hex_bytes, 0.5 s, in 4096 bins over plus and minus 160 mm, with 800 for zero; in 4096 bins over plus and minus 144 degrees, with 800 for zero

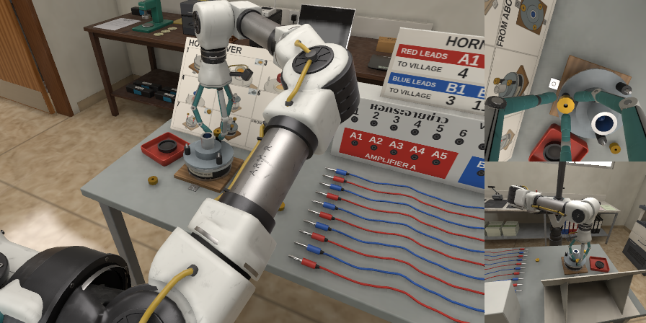R -67 468 740, 0 100 0, -60 0 -80, 31, tips 0 -22 199, 19 11 200, -18 12 199. Base. Camera 1385, 0 61 79, 100 0 0

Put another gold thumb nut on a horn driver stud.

7FC80B68B7FF8007D9CE78007F480D800800800800800800800800800
